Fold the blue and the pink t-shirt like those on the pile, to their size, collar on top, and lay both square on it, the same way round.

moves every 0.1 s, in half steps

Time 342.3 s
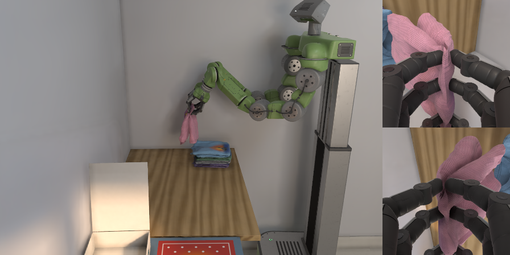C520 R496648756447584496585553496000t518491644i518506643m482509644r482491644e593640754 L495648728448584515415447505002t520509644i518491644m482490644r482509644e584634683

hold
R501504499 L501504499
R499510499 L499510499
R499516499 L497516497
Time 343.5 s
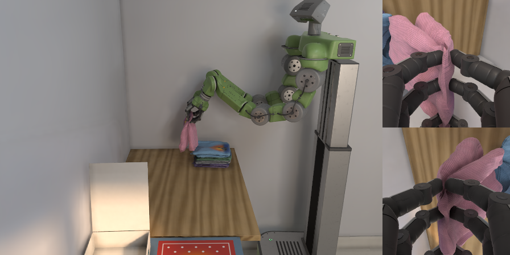C520 R495661756447585496585553495000t518491644i518506643m482509644r482491644e595646754 L494661728448584515415447505002t520509644i518491644m482490644r482509644e586639682

R516530498 L516530498
R523524497 L523524497
R531516497 L530518495
R538512495 L538510495
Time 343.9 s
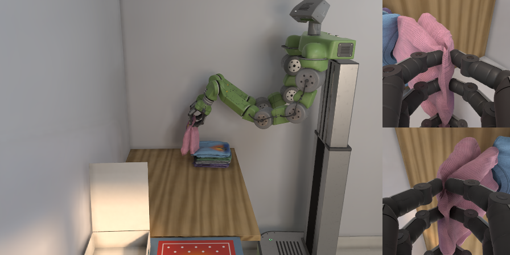C520 R500666756447584496585553495000t518491644i518506643m482509644r482491644e601649754 L498666727448584515416447505002t520509644i518491644m482490644r482509644e590644680

R541508495 L541508495
R541510495 L541512495
R538512495 L538512495
R535516495501500501500 L535516495
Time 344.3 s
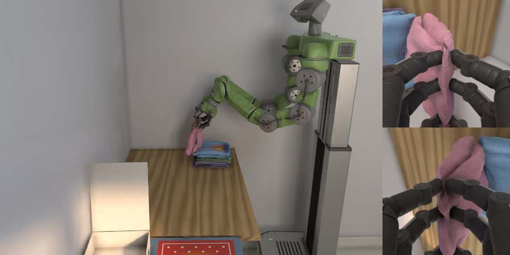C520 R508668755446584496584553495000t518491644i518506643m482509644r482491644e608653753 L506669727448584515416447505002t520509644i518491644m482490644r482509644e596648678

R532516495 L534516497500500503500
R531518497 L533516498
R531516497499500501500 L531516497
R528516497 L527518495
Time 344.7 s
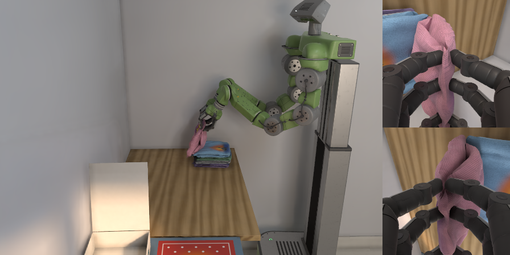C520 R514672755445584496584554495000t518491644i518506643m482509644r482491644e615656753 L512672726447583515416445505002t520509644i518491644m482490644r482509644e602651675

R527516498 L525518497
R523516497501500501500 L524516498500502503500
R520516497 L521516498
R520514497 L520514497
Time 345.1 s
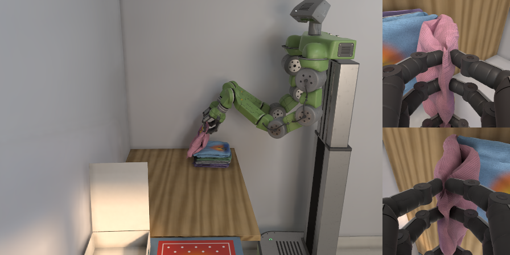C520 R518676754445583497583555496000t518491644i518506643m482509644r482491644e621658752 L517676726446583515417444505002t520509644i518491644m482490644r482509644e607654673

R518512498499500501500 L517512497
R516512498 L514512497
R513510498 L511510497
L507504498
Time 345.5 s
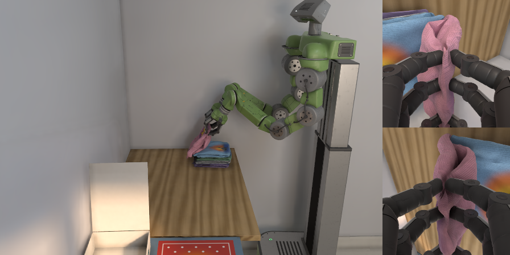C520 R521678754444583496583555495000t518491644i518506643m482509644r482491644e625660752 L519678726446583515417445505002t520509644i518491644m482490644r482509644e609656672

R504500499
hold
hold
R501498499
hold
L503498500
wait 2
R501498501
L503498500501500501500
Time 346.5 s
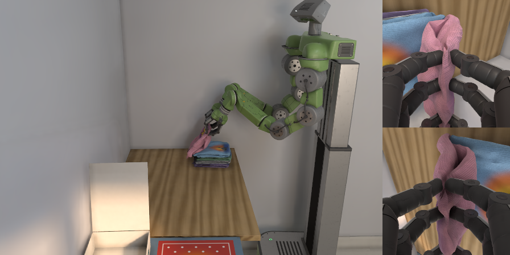C520 R521678754444583496583555495000t518491644i518506643m482509644r482491644e625660752 L519678726446583515417445505002t520509644i518491644m482490644r482509644e609656672

R501498499
R503498497501500501500
hold
R507502498 L507504498499500501500
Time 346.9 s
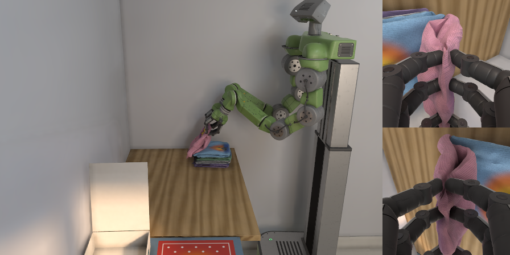C520 R521678754444583496583556496000t518491644i518506643m482509644r482491644e626660752 L519678726445582516417444505002t520509644i518491644m482490644r482509644e610656672

R511506500 L511508497
R516510498 L516510498
R518512498500502503500 L518510498501500501500
R521514498 L521514498500500503500
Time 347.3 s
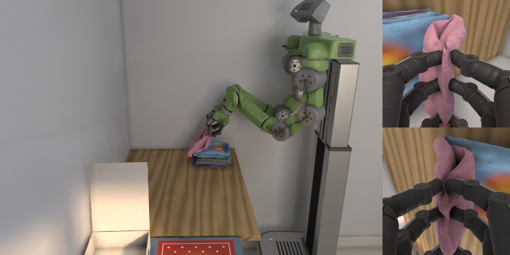C520 R523680754443582497582556495000t518491644i518506643m482509644r482491644e629661752 L522680726445582516418444505002t520509644i518491644m482490644r482509644e612657670

R524518498500500503500 L523518497500500503500
R525520497 L524518498
R525520497500500503500 L527520498500500503500
R528522497 L528522497500500503500
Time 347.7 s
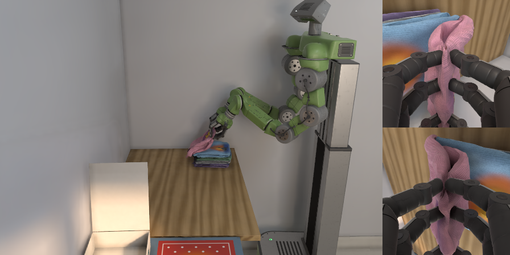C520 R528684754442581497582558495000t518491644i518506643m482509644r482491644e636662751 L527684726443581515419442504002t520509644i518491644m482490644r482509644e616659668

R528524497500500503500 L528524497500500503500
R528524497 L528524497
R530526498500500503500 L530526498500500503500
R530524498500500503500 L530526498
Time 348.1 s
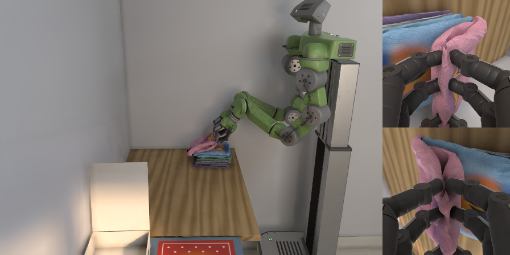C520 R534690754441581497581559496000t518491644i518506643m482509644r482491644e644663751 L532690725442580515419441504002t520509644i518491644m482490644r482509644e621661664

R530526498 L530526498500502503500
R530526495500500503500 L528524497
R528524497t500521488 L528524497500500503500
R528522497500500503500 L528524497
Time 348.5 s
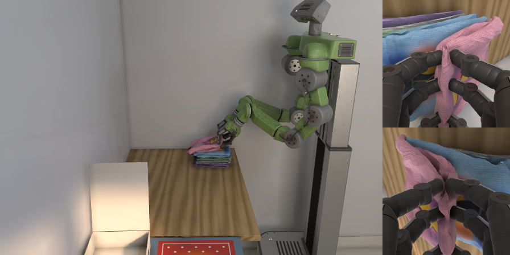C520 R539695753440580497580560496000t518491644i518506643m482509644r482491644e652663750 L538695725441579516420440504002t520509644i518491644m482490644r482509644e626663660

R527522498 L528522497500500503500
R525520497 L525520497
R523518497500500503500 L523518497
R521516498 L521516498
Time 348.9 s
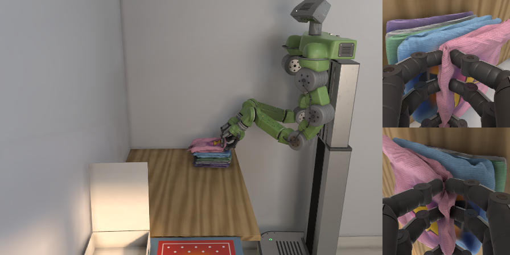C520 R544700753439579497579561496000t518491644i518506643m482509644r482491644e659663750 L543700725440578516421439504002t520509644i518491644m482490644r482509644e629664657

R518514498 L518516498
R516512498 L516512498500500503500
R513510498 L513508498
R508506500 L508504500
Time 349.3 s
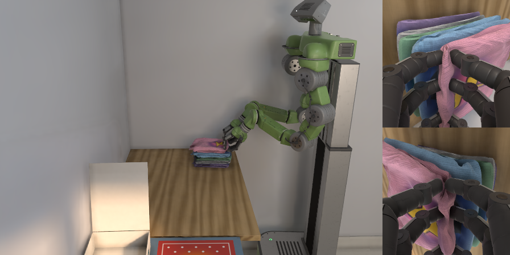C520 R547702753438578497578562496000t518491644i518506643m482509644r482491644e662662750 L546702724439578516422438504002t520509644i518491644m482490644r482509644e631665655

L504502499
hold
hold
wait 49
R504498499500502500500 L503500500500502500500
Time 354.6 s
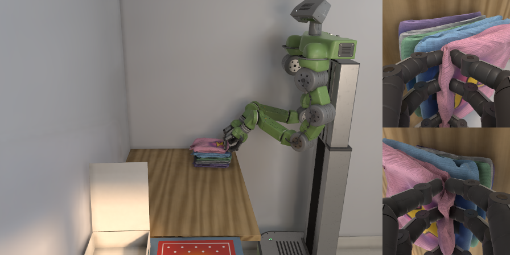C520 R548703753438578497579562496000t518491644i518506643m482509644r482491644e663662750 L546703724439578516422438504002t520509644i518491644m482490644r482509644e631665655

R506498497 L504500499
R508498497500502500500 L506498497499502499500
R510498496500502500500 L506498497499504499500
R508498497499502499500 L506498497
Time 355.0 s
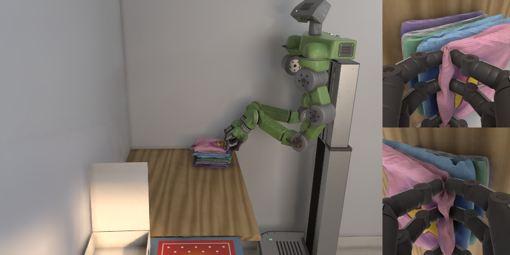C520 R549703752438579498579561495000t518491644i518506643m482509644r482491644e664662750 L547703724440578517421439506002t520509644i518491644m482490644r482509644e632665654

R506498497499502499500r500530481 L506500497500502497500r500469481
R504498499t501515493i500480489m500478489r500523488 Lt499486493i500523488m500523488r500476488
Rt501503499i500496499m500494498r500506498 Lt499498500i500506498m500507498r500493498
Rt500494502i500509503m500507503r500494502 L501498501t499506502i500493502m500494502r500506502
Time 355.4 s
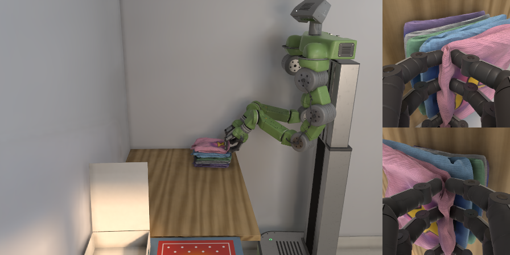C520 R550703752439579498579561494001t518490645i518507644m482509644r482491645e665662750 L547703724441579517421440506003t519510645i518491644m482490645r482510645e632665654

Rt500492502i500511503m500509503r500491502 Lt499508502i500491502m500492502r500508502
R503498500501500499500t500490502i500514503m500511502r500489502 L503496500t499509502i500488503m500490502r500510502
Rt500496501i500507501m500506501r500494501 Lt499505501i500493501m500494501r500506501
R501496499t500496500i500505500m500505500r500495500 L501496499t500504500i500495500m500496500r500505500
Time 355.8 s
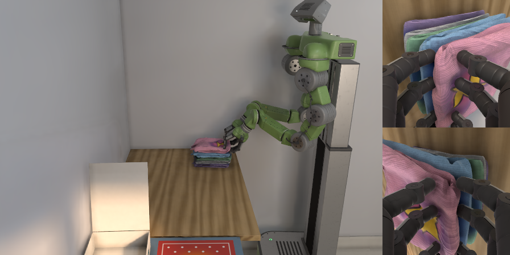C520 R550702752439579498579560494022t518481647i518519647m482519647r482481646e664662750 L548702724441579517421440506023t518519647i518480647m482481647r482519647e632665654

R501496499r500497500 Lt500502500i500498500m500498500
R501496499t500496500i500503500m500503500r500496500 L501496499t500503500i500497500m500497500r500503500
R503496500499500499500 L503496500t500503500m500497500r500503500
R504494499t500496500i500504500m500504500r500496500 L504494499500500497500t500504500i500496500m500496500r500504500
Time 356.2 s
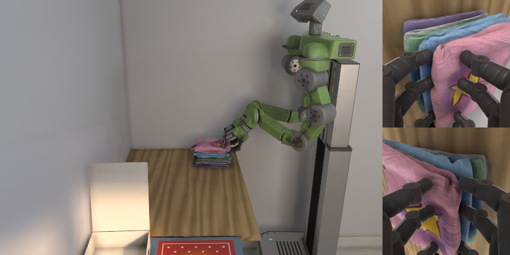C520 R550702752440580498580560494029t518477647i518522646m482522647r482478646e664662750 L548702724441579517420440506029t518523647i518478647m482478647r482522647e632664654

R504494499t500498500m500503500 L504494499t500502500i500498500r500502500
R504494499t500496500i500505500m500505500r500496500 L504494499t500504500i500496500m500496500r500504500
R504494499501500499500t500498500i500503500m500503500 L506494500
R510492498500500497500t500497500i500503500m500503500r500497500 L510492498500500497500t500504500i500496500m500497500r500504500
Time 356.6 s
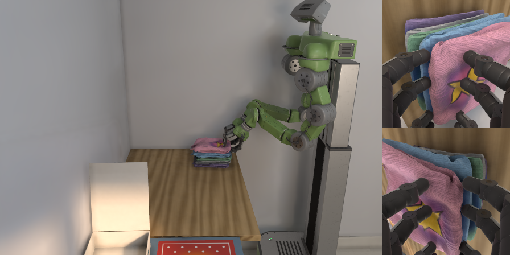C520 R551701752440580498580559494037t518474647i518526646m482526647r482474647e664661750 L549701724442580517420441506037t518527647i518474647m482474647r482526647e632664654

R516490498500500494500t500498500i500502500m500502500 L516492498500500494500t500502500m500498500
R521488498500500494500t500497500i500503500m500502500r500498500 L523490497500500494500t500502500i500497500m500497500r500502500
R525488497500500494500m500502500r500498500 L525488497500500494500t500502500m500497500r500502500
R525486497500500494500t500498500i500502500m500502500r500498500 L525484497499500496500i500498500r500502500
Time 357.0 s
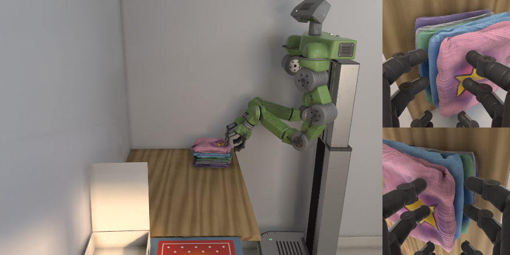C520 R555699752444583498583556494042t518471647i518529647m482529647r482472647e666660750 L553699723446582517417444506042t518529647i518471647m482471647r482529647e633663653

R521484498500500494500t500498500i500502500m500502500r500497500 L521484498500500494500t500502500i500498500m500498500r500502500
R514482500500500492500m500502500r500498500 L514482500500500492500
R510478498498500487500i500502500m500502500r500498500 L507478498498500487500i500498500r500502500
R504472499498500487500t500499500 L504472499498500487500t500501500i500499500m500499500
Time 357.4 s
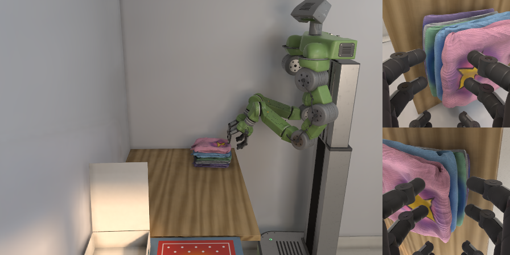C520 R558694752449586497586551493046t518469647i518531647m482531647r482469647e665659750 L556695723451586516414450507046t518531647i518469647m482469647r482531647e632662654

R504470499498500487500t500499500m500502500 L504468499498500487500t500501500i500499500m500499500
R504468499500500489500t500499500i500501500m500501500r500499500 L504466499500500489500t500501500i500499500r500501500
R504466499500500489500t500499500i500501500m500501500r500499500 L503466500498500490500t500501500m500498500r500501500
R504464499498500490500t500499500m500501500 L503466500498500490500t500501500i500499500
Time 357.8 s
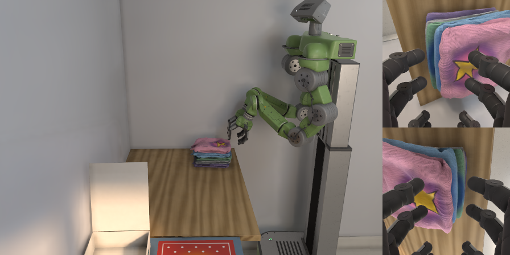C520 R559688752456590497590543493048t518468647i518532647m482532647r482468647e660658750 L557688723458589516410456507047t518532647i518468647m482468647r482532647e629660658

R501464499498500490500t500499500i500501500r500498500 L503466500498500490500t500501500i500499500r500501500
R500468500500500492500t500499500i500501500m500501500 L501466499498500490500t500501500i500499500r500501500
R500470500500500492500r500499500 L501470499500500492500
R501480499 L501480499e490496510
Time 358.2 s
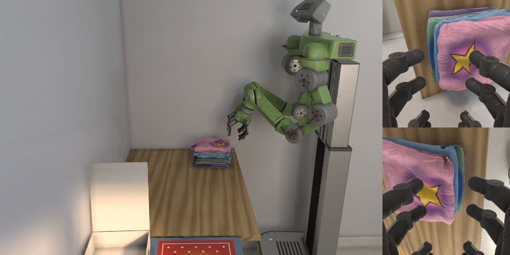C520 R559681752462592496592538493049t518467647i518532646m482533647r482467647e653656751 L557681723464592515408462507049t518533647i518468647m482467647r482532647e626656661

Le496502504
hold
hold
R503496500t500498500i500502500m500502500r500498500 L503496500t500502500i500498500m500498500r500502500
R506492500t500497500i500503500m500503500 L504492499499500499500t500503500i500497500m500497500r500503500
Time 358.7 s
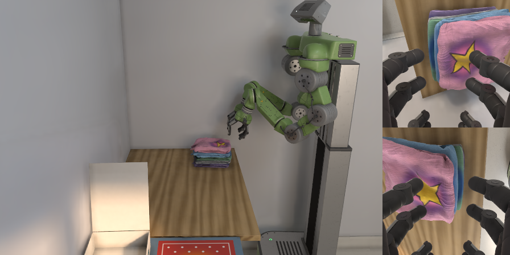C520 R559681751462592496592538493050t518467647i518533646m482533647r482467647e652656751 L557681723464592515408462507050t518533647i518467647m482467647r482533647e625657661

R506490500500500497500t500496500i500504500m500504500r500496500 L506490497t500504500i500496500m500496500r500504500
R504490499t500498500r500498500 L506490494500500497500t500502500m500498500
R506488497t500496500i500505500m500505500r500495500 L506488494t500504500i500495500m500495500r500505500
R507488498t500498500i500503500m500503500r500497500 L506488494t500502500i500497500m500497500r500503500
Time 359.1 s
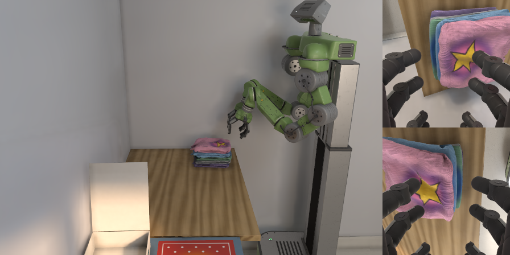C520 R560679751463593496593536493057t518463647i518537646m482537647r482464647e652655751 L558679723465593515407464508057t518537647i518463647m482464647r482537647e625656662

R507486498500500497500t500494500i500506500m500506500r500493500 L507488496499500499500t500506500i500494500m500494500r500506500
R507486498t500498500i500502500m500502500r500497500 L508486494500500497500t500502500i500498500m500498500r500502500
R507486498500500497500t500493500i500507500m500507500r500493500 L507484496t500507500i500493500m500493500r500507500
R508486500t500498500i500502500m500502500r500498500 L506484494500500497500t500502500i500498500m500497500r500502500
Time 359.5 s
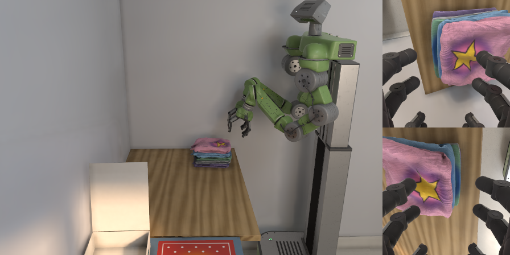C520 R562676751465593496593535493067t518459647i518541647m482541647r482458647e651654751 L559676722466593515407465508066t518541647i518459647m482459647r482541647e625654662

R507484498500500497500t500493500i500507500m500507500r500493500 L508484494t500507500i500493500m500492500r500507500
R507484498t500498500i500503500m500502500r500498500 L507484493t500502500i500498500m500498500r500502500
R507484498500500497500t500493500i500508500m500508500r500493500 L508484494500500497500t500507500i500492500m500493500r500508500
R510482498t500498500i500503500m500503500r500498500 L507484493t500502500i500497500m500498500r500503500
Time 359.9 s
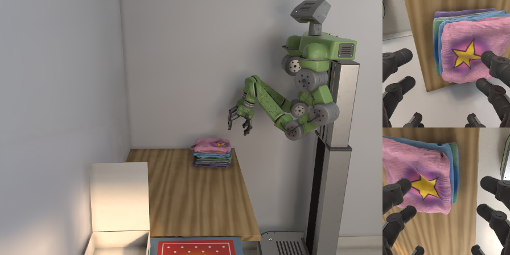C520 R563673751466594496594533492078t518453647i518547647m482546647r482453647e651652751 L561673721468594515406467508077t518547647i518454647m482453647r482546647e625652662

R508482500500500497500t500493500i500507500m500507500r500493500 L508482494500500497500t500507500i500492500m500493500r500508500
R507484498500500497500t500498500i500502500m500502500r500497500 L508484494500500497500t500502500i500498500m500498500r500502500
R507484498500500497500t500493500i500507500m500507500r500492500 L507484496500500497500t500507500i500493500m500493500r500507500
R508484497500500497500t500499500i500501500m500501500r500498500 L506484494t500501500i500499500m500498500r500501500
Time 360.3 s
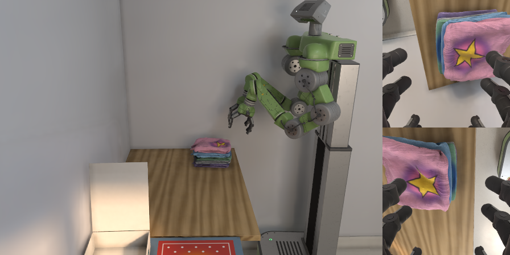C520 R564670751468595496595532492089t518448647i518552647m482552647r482448647e650650751 L562670720470594515405468508088t518552647i518448647m482448647r482552647e625650661

R510484498t500494500i500506500m500506500r500494500 L507484496500500497500t500506500i500493500m500493500r500507500
R508486500500500497500t500499500i500501500m500501500r500499500 L508484494t500501500i500499500m500498500r500501500
R507484498t500493500i500507500m500507500r500494500 L508484494500500497500t500507500i500493500m500493500r500507500
R507486498500500497500t500499500i500502500m500502500r500499500 L506484494t500502500i500499500m500498500r500501500
